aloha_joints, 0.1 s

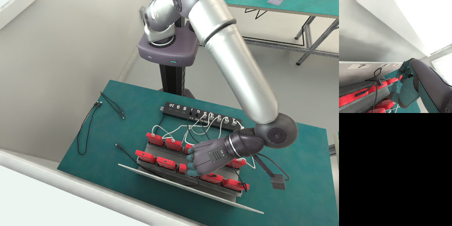R joints -40 55 6 57 126 -88 -80, 593 286 257, -1 -31 -95, 68 -70 22, 7, tips 17 31 106, 18 64 108, 6 43 74, -10 40 66, -21 39 59. Torso joints 743. Base. Camera 678 256 754, -42 -18 -89, -28 96 -6
[-0.700, 0.953, 0.112, 0.994, 2.193, -1.532, -1.401, 0.08, 0.017, 0.031, 0.106, 0.018, 0.064, 0.108, 0.006, 0.043, 0.074, -0.010, 0.040, 0.066, -0.021, 0.039, 0.059, 0.743, 0.000, 0.000, 0.000]

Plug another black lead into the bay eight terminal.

[-0.651, 1.029, 0.138, 0.833, 2.309, -1.634, -1.329, 0.08, 0.018, 0.031, 0.107, 0.017, 0.063, 0.108, 0.006, 0.043, 0.074, -0.010, 0.040, 0.065, -0.021, 0.039, 0.059, 0.743, 0.000, 0.000, 0.000]
